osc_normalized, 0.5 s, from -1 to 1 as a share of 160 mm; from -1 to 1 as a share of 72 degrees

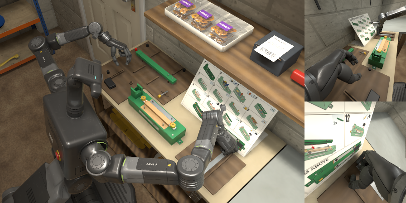R 620 -315 806, -6 10 -99, 49 -86 -12, 26, tips 17 18 106, 16 76 108, 6 44 74, -10 40 66, -22 39 59. L 418 310 948, -12 -51 -85, -85 49 -18, 35, tips 15 -22 124, 23 -72 125, 6 -72 125, -10 -40 66, -22 -39 59. Base. Camera -15 -746 2000, 32 55 -77, 86 -51 0

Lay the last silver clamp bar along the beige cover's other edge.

[-0.162, -0.044, -0.001, -0.003, 0.001, 0.218, 0.46, 0.000, 0.000, 0.000, 0.000, 0.000, 0.000, 0.000, 0.000, 0.000, 0.000, 0.000, 0.000, 0.000, 0.000, 0.000, 0.000, 0.000, 0.000, 0.000, 0.000, 0.000, 0.27, 0.000, 0.000, 0.000, 0.000, 0.000, 0.000, 0.000, 0.000, 0.000, 0.000, 0.000, 0.000, 0.000, 0.000, 0.000, 0.000, 0.000, 0.000]
